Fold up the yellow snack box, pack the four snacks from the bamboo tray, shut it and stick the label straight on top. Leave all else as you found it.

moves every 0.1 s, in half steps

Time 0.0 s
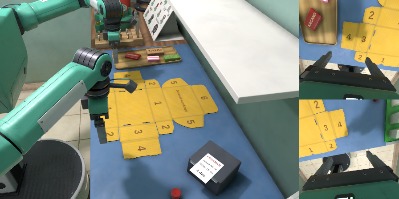C541 R464636376500600500514500401110e414594299 L461646497501600499515499401110e415606577

R498498502 L498498502
B502495502
B508483506
B514469510
B519460513
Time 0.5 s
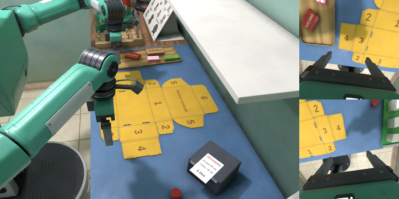C541 R469636373500600500516500401110e420594295 L463646494501600499516499401110e417606573

R502504490 B519458514
B517465512
L494498504 B510479508
hold
hold
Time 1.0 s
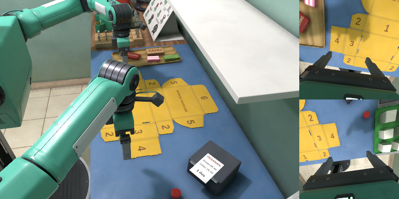C541 R480636363500600500519500402110e434594284 L471647484500600500520500402110e421606562

hold
hold
hold
hold
hold
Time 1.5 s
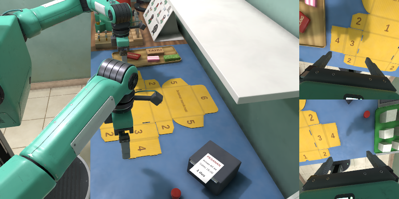C541 R480636363500600500519500402110e434594284 L471647484500600500520499402110e421606562

hold
R475512538500500500460 L467500510500502500460
R455528573500502500460 L437504516500502500460
R443536594500502500460 L418506520500502500460
R443536592500502498460e553480550 L420510521500504500460
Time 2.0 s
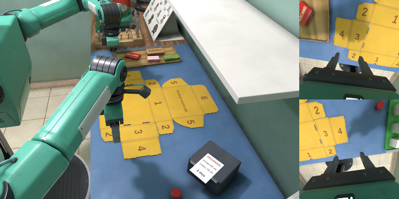C541 R472642378500600500518500402060e440593289 L458648487501600500518500402052e415607567

R446544586500502500460e555482552 L427522517500504502460
R450556579500502500460e558492560 L435538516500502502460
R464576558500502500470e549512545 L455556511500502502478
R478586535e536524531 L474564504
R489558513 L490544501500500500500
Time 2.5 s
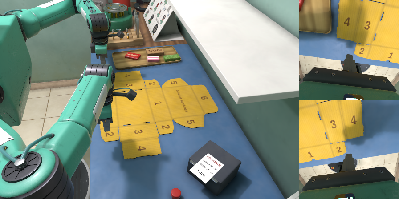C541 R463660393500600499516499401000e452593301 L447660490500600500516500401000e407613573

R496524504 L496516500
hold
hold
hold
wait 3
R496496498 L496498498
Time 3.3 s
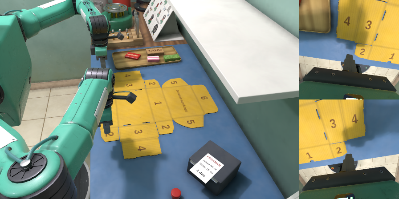C541 R463661393500600500516500401000e453594302 L447661490500600500516500401000e406614574

hold
hold
hold
R506534496 L504532494
R510566495500498500500 L509564489
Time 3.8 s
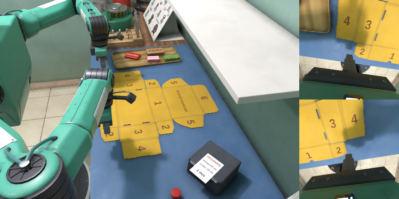C541 R463663393500600500516500401000e453595302 L447663490500600500517500401000e407615573

R509574493 L507572488
R506558496 L505556492e509520493
R500542498 L498540498e502516496
R498530500 L498528500e500516498
R498516500 L498516500e500510498
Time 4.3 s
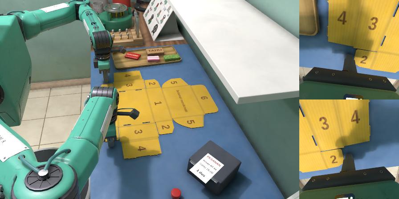C541 R465678392500600500517500401000e455602302 L448677488500600500517500401000e408621572

hold
hold
hold
R499502512 L501500492
R499500520 L503500484
R499498520 L505496486
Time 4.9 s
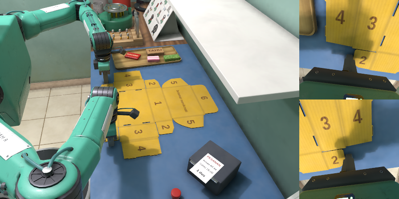C541 R465678393500600499517499401000e457602304 L449677487500600500517500401000e410621571

R497492510 L503492492500498500500
R498480504 L500480496
R496470506 L499468492
R495462512e502476506 L499462488
R495466512 L501466488
